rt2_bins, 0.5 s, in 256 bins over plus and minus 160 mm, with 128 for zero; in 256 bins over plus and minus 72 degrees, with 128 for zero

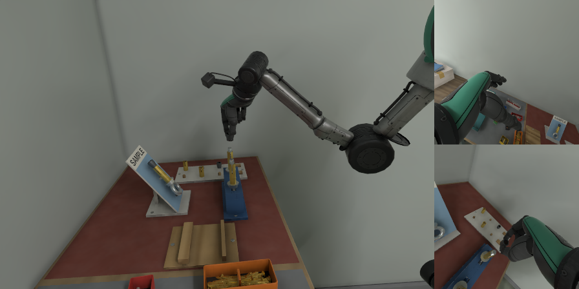R 461 -467 174, 8 -6 -100, 22 -97 7, 4, tips 15 34 124, 15 62 125, 7 45 63, -10 42 56, -22 41 51. L 394 118 569, 49 -63 -60, -82 -56 -8, 96, tips 15 12 123, 21 -106 124, 4 -106 125, -13 -107 122, -28 -104 102. Base. Camera 531 255 398, -4 -94 -33, -100 7 -7

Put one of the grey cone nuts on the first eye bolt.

0 126 134 128 131 133 125 255 128 128 128 128 128 128 128 128 128 128 128 128 128 128 128 128 128 128 128 128 128 0 128 128 128 128 128 128 128 128 128 128 128 128 128 128 128 128 128 128
